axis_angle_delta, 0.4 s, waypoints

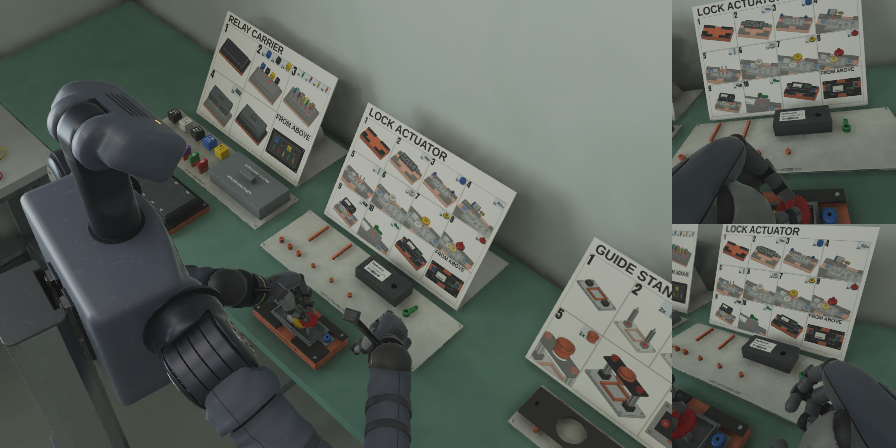R 420 -111 123, -18 56 -81, 95 31 0, 15, tips 17 26 106, 17 68 108, 6 43 74, -10 40 66, -22 39 59. L 367 17 97, 27 -37 -89, -86 -50 -6, 0, tips 16 -37 124, 16 -57 125, 6 -45 63, -10 -43 56, -22 -41 51. Camera -113 -804 1388, 38 56 -73, 82 -57 -1

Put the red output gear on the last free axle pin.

right position: 0.0 -0.1 0.0; gripper: 1.5; thumb: 0.0 0.0 0.0; index: 0.0 0.0 0.0; middle: 0.0 0.0 0.0; ring: 0.0 0.0 0.0; little: 0.0 0.0 0.0
left position: -0.1 -0.1 -0.1; rotation: -0.09 0.61 0.79 2.5; thumb: 0.1 -0.9 -0.3; index: 0.1 0.8 -0.3; middle: 0.0 0.0 0.0; ring: 0.0 0.0 0.0; little: 0.1 0.1 0.1
